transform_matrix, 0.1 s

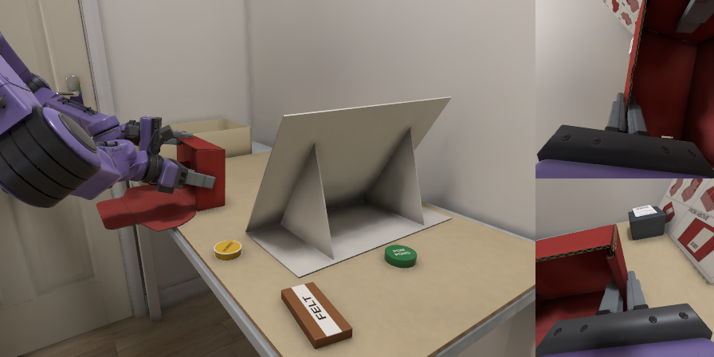R 500 -67 843, 92 1 -39, 1 -100 0, 13. L 511 85 919, 92 -36 -16, -17 0 -99, 7. Base. Camera 220 -837 1112, 48 82 -31, 86 -51 -2
right matrix: 0.393 0.010 0.920 0.500 0.003 -1.000 0.010 -0.067 0.920 -0.001 -0.393 0.843; gripper: 0.013
left matrix: -0.352 -0.167 0.921 0.511 -0.934 -0.001 -0.358 0.085 0.061 -0.986 -0.155 0.919; gripper: 0.007
base: 0.000 0.000 0.000

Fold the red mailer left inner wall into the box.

right matrix: 0.398 -0.001 0.917 0.502 -0.006 -1.000 0.001 -0.067 0.917 -0.006 -0.398 0.844; gripper: 0.000
left matrix: -0.353 -0.167 0.921 0.511 -0.934 -0.001 -0.358 0.085 0.061 -0.986 -0.155 0.919; gripper: 0.000
